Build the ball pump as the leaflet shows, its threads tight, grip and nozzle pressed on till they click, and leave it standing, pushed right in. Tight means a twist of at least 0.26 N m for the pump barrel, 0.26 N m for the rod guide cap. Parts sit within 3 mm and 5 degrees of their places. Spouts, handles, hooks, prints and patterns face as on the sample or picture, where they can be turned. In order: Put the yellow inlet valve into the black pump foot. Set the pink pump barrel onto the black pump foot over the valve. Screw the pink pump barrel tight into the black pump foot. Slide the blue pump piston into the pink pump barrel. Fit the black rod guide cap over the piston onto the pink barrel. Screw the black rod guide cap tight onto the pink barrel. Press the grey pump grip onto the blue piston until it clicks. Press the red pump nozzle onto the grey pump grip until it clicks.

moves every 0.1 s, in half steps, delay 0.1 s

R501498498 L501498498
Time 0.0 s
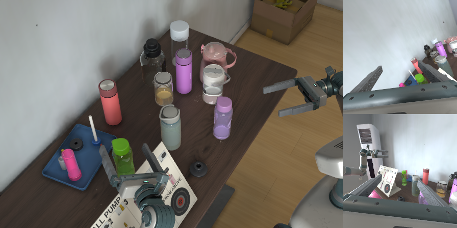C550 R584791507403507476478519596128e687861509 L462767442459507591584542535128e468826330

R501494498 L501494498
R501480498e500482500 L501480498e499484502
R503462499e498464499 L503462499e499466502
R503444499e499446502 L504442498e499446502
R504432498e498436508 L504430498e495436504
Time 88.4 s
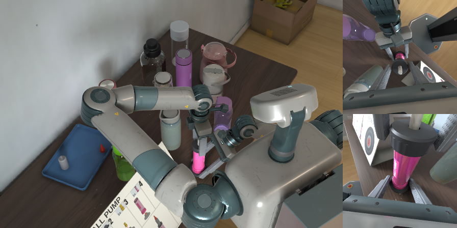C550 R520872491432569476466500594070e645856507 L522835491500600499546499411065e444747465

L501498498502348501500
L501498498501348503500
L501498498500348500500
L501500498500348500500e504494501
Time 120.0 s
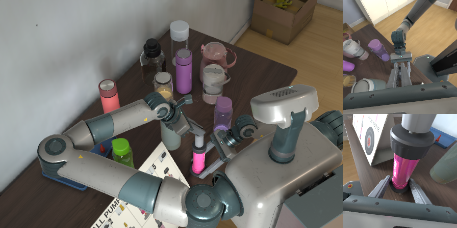C550 R520872491432569475466500594070e645856507 L524814492556580523538501407008e418756426

L501498498
L501494498
L501490498
L503490499
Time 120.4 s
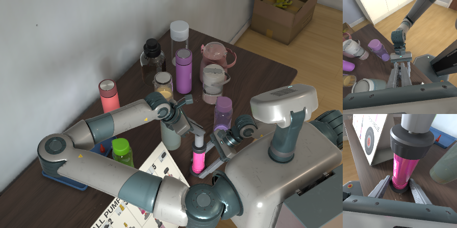C550 R520872491432569476466500594070e645856508 L524814492555580524538501407008e419755427

L503492499
L503494499
hold
hold
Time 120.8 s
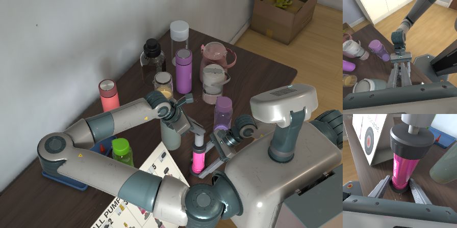C550 R520872491432569476466500594070e645855507 L524812492555580524538501407008e419754427

hold
L501504498
L501510498
L501514498
L501512498
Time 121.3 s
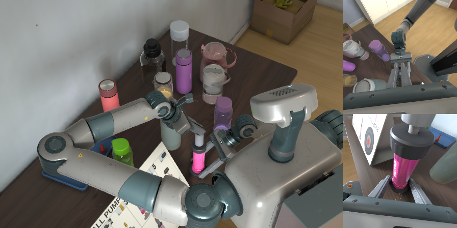C550 R520872491432569476466500594070e645855507 L524813492555580523538501407008e419755427

hold
L501504498500500500520
hold
hold
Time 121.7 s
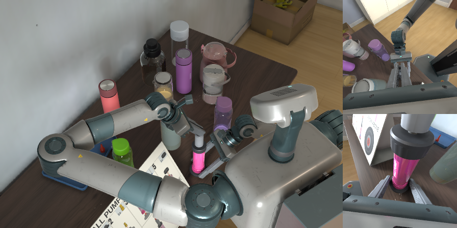C550 R520872491432569476466500594070e645855507 L524814492555580524538501407008e418755427

hold
hold
hold
L503500499
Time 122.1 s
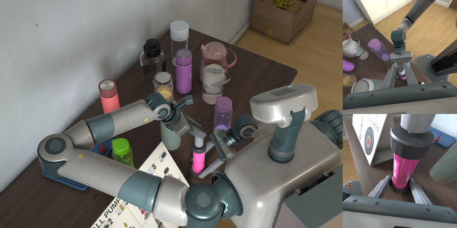C550 R520872491432569476466500594070e645856507 L524815492555580523538501407028e418756427

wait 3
L501480498e503480499
L496464500501496503500e500472494
L465458508501488503500e489474466
L428468516502480501500e484488441
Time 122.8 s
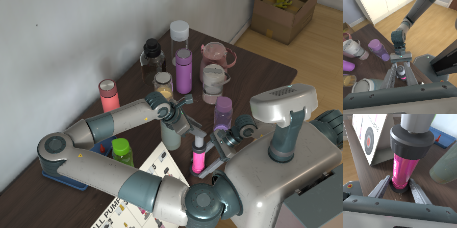C550 R520872491432569476466500594070e645855507 L524812493554580524539502408028e418752426

L390486525500474500500
L370500528501472498500
L362502532501472498500
L358500530500474500500
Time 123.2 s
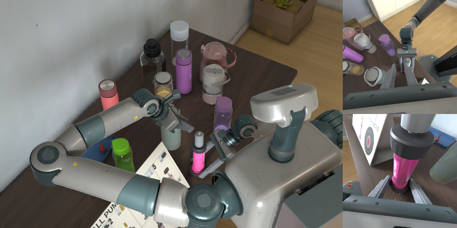C550 R520872491432569476466500594070e645855507 L507809496551580531551502414028e414754412

L358492532500474500500
L358488532500476500500e490504434
L358486532500476500500e492504441
L358486532502476501500e495504451
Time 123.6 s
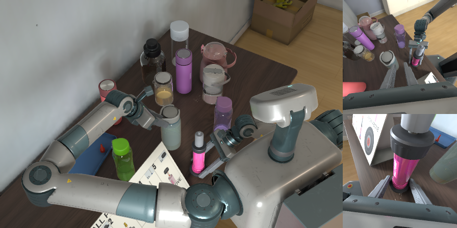C550 R520872491432569476466500594070e645855507 L484808502547580538562501422028e412756400

L358496530500476500500e496510464
L358508530500474500500
L363526530500472500500
L367546529501470503506
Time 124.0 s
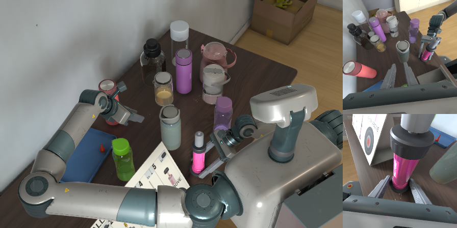C550 R520872491432569476466500594070e645855507 L461808507542579544572501431028e412758394

L379568527501468503500
L390588525501468503500
L407606521500468500500
L419616517502468501500e499540502
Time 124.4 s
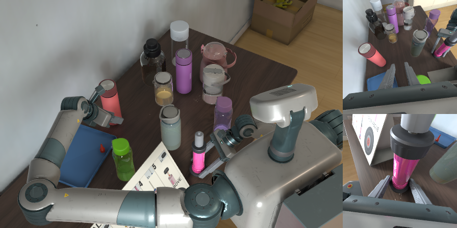C550 R520872491432569476466500594070e645855507 L442819512534579551583501444034e411764393

L428624516502470501500e500542504
L433624513502470501500e501540509
L442618512502474501500
L449606511502476501500
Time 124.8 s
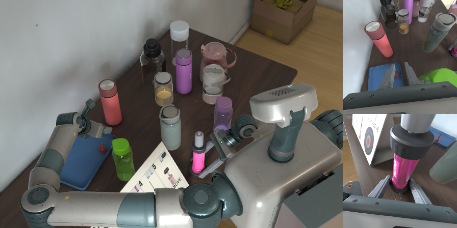C550 R520872491432569476466500594070e645855507 L430839514525579556591501458034e411770393

L466586506500480500500
L480566503500484500500
L493540502
hold
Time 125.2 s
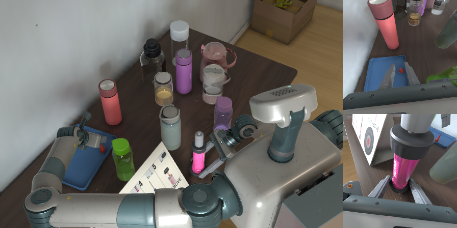C550 R520872491432569476466500594070e645855507 L424853516520579558595500468034e412775395

hold
hold
hold
hold
hold
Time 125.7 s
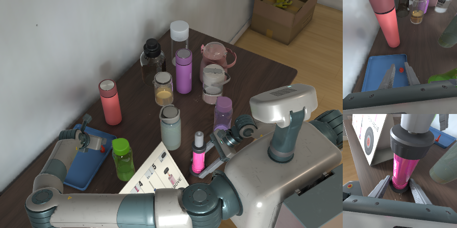C550 R520872491432569476466500594070e645855507 L424855516519579559595500469034e412776395

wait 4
L504510501
L505524504
L505540508
L505548510
L505546510
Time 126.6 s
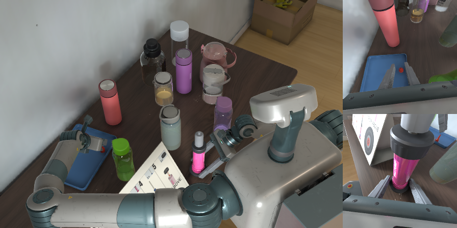C550 R520872491432569476466500594070e645855507 L424858516519579559595500469034e412777396

L508540507
L505526504
hold
L502502501
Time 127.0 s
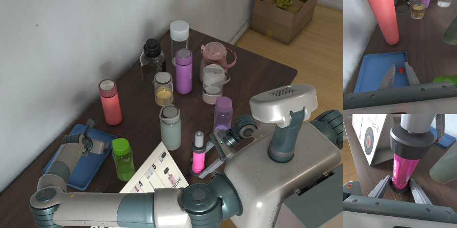C550 R520872491432569476466500594070e645855507 L425865518519579559595500469034e413781399

hold
L503498499500500500466
hold
hold
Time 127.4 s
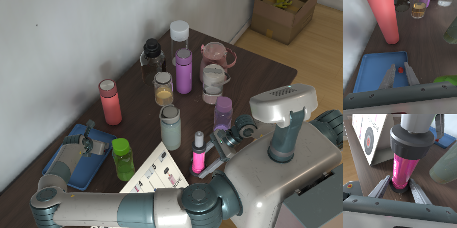C550 R520872491432569476466500594070e645855507 L425866518519579559595500469010e413781399

hold
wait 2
L503476499
L504450500499504502500
L508412501499514502500
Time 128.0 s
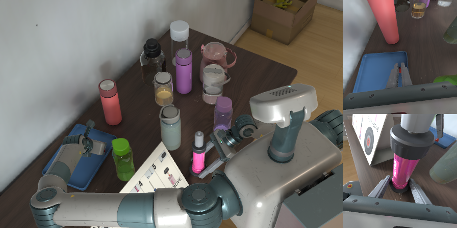C550 R520872491432569476466500594070e645855507 L425865518519579559595500469009e413781399

L515384499500528500500e496460494
L522366498500540500500e496452505
L529354496500548500500
L543354495500550500500
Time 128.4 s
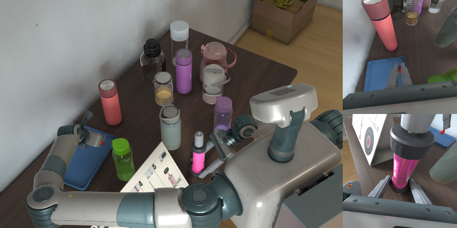C550 R520872491432569476466500594070e645855507 L427847518527579555590501455009e412773398

L559358490500550500500
L585376483501546498500
L607396476498542499500
L626424470498534499500
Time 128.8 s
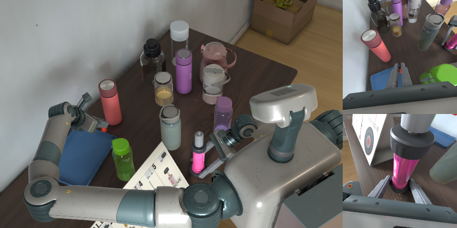C550 R520872491432569476466500594070e645855507 L434828517539579548577501436009e412768399

L638442468498528499500
L643456466501522498500e502476511
L646462465501520498500
L648464464501520498500
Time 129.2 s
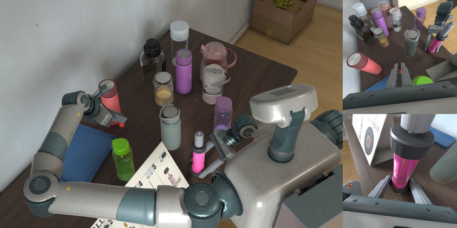C550 R520872491432569476466500594070e645855507 L457816511547579539564501423009e412762401

L648466464498520499500
L648466464498520499500
L647464465498520499500
L646464465501520498500e511472551
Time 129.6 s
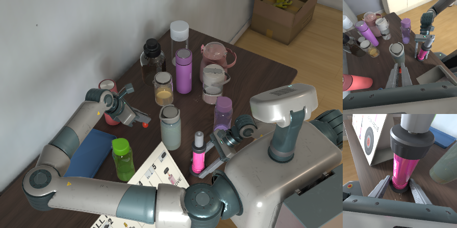C550 R520872491432569476466500594070e645855507 L480811506550579534555501417009e413759406

L646464463501520498500
L646464463501520498500
L646466463500520500500
L639466460500518500500
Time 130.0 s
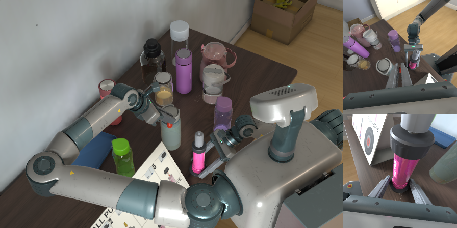C550 R520872491432569476466500594070e645855507 L504806500554579528546501411009e415753416

L625468457498514499500e524462567
L595484458499510497500e517474545
L562502466501508498500
L532510478501506498500
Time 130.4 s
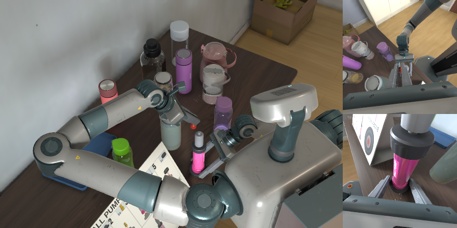C550 R520872491432569476466500594070e645855507 L522802494556579524539500408009e419748424

L513508488
hold
hold
hold
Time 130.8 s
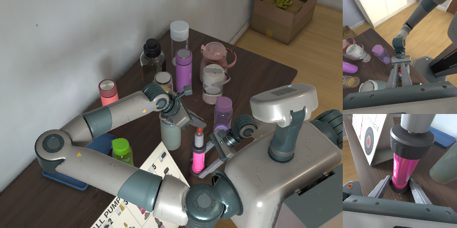C550 R520872491432569476466500594070e645855507 L525803492557579523537500407009e419749425

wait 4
L501500498
hold
hold
L500506500
L498514499
L497520501
L500522500
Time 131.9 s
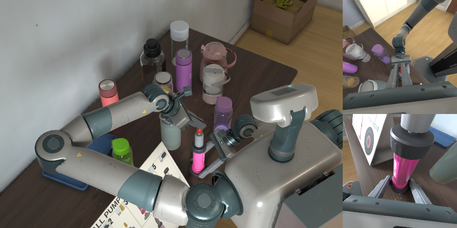C550 R520872491432569476466500594070e645855507 L524805492557579523537500407009e419750425

L501522498
L503520499
L501516498
hold
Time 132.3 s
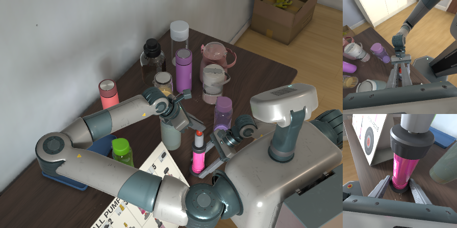C550 R520872491432569476466500594070e645855507 L524808492557579523537500407009e418752425

hold
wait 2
L501498498
L501494498
L501492498
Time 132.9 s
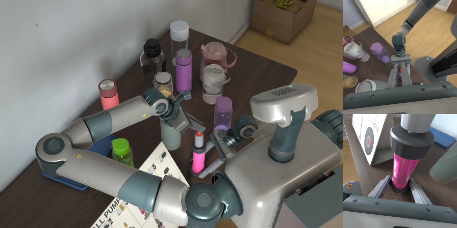C550 R520872491432569476466500594070e645855507 L524808492557579523537500407009e418753425

L501490498
L503490499
L503492499
hold
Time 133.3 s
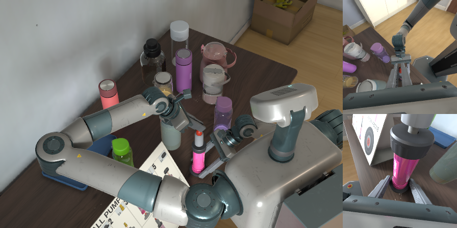C550 R520872491432569476466500594070e645855507 L524807492557579523537500407009e418752425

hold
hold
L501504498
L501510498
L501514498
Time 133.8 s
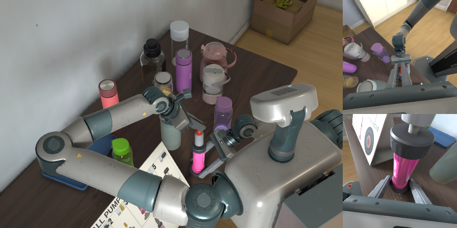C550 R520872491432569476466500594070e645855507 L524808492557579523537500407009e418752425

L501514498
hold
L501508496499500502517
L501508498
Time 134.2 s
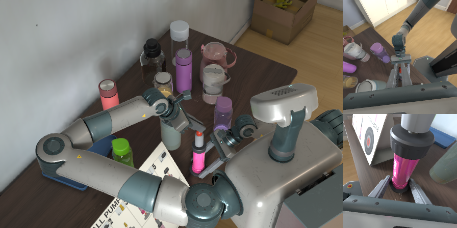C550 R520872491432569476466500594070e645855507 L524809492557579523537500407024e418753425

hold
hold
hold
hold
R502500501500500500516 L501480498
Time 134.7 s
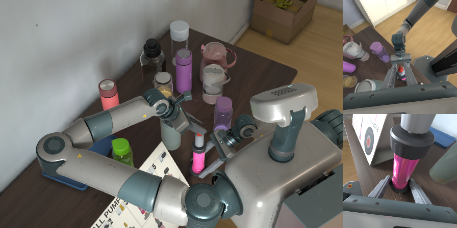C550 R520872491432569476466500594070e645855507 L524810492557579523537500407026e418753426

R503496503 L497458497e501474492
R508482507500502500500 L480432490e496464471
R519466511 L458420482
R541446515 L428424469
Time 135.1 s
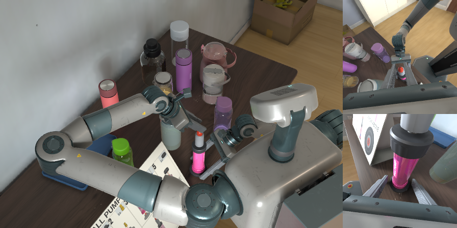C550 R521871492432569476467500594086e646855508 L523803492556579523537501407026e418748422

R565434520 L410438460
R580430526 L415458460
R582432526 L433472468
R570444524 L460484481
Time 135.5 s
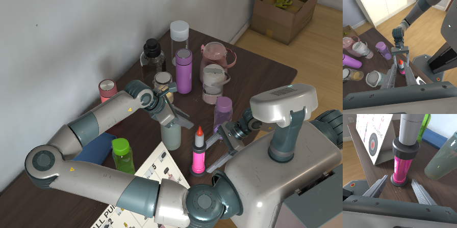C550 R530861495432569476467500594086e656847514 L509794486557579523537501407026e414749407

R553456518
R533474510
hold
hold
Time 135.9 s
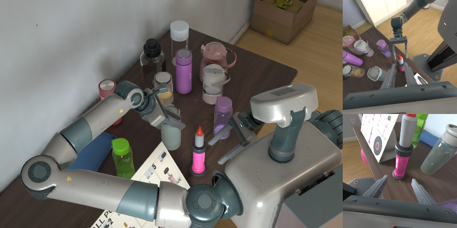C550 R538855498432569476467500594086e662842516 L506792485557579523537500407026e414749404

R503498499
L501498498
hold
hold
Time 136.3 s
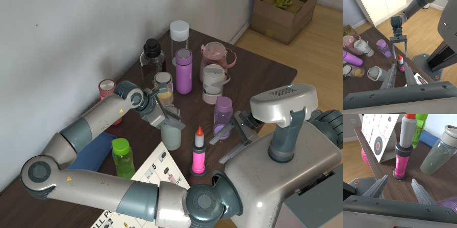C550 R539854498432569476467500594086e662842516 L506792485557579523537500407026e414749404

hold
hold
hold
hold
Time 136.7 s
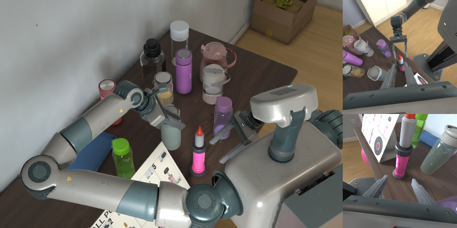C550 R539854498432569476467500594086e662842516 L505792485557579523537500407026e414749404

done
